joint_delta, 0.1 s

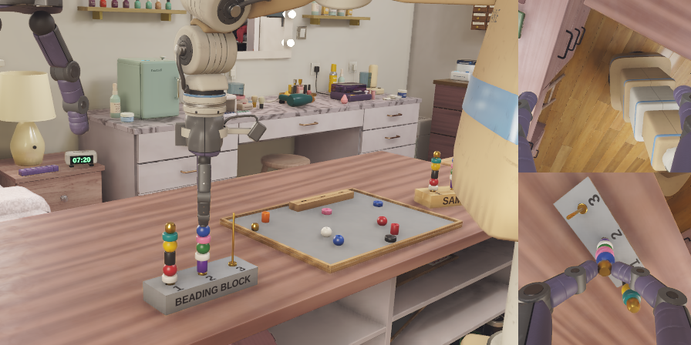R joints 94 -7 -114 50 -73 18 33, 467 -93 124, 0 0 -100, -44 90 0, 10, tips 0 -14 146, 0 13 146. L joints 125 23 -122 78 -80 34 -131, 454 282 307, 0 0 -100, 0 -100 0, 126, tips 0 75 146, 0 -74 147. Torso joints 626. Base. Camera 95 687 410, 34 -91 -25, -93 -36 4

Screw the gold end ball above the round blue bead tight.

R496500514493488491755490t500505498i500493498
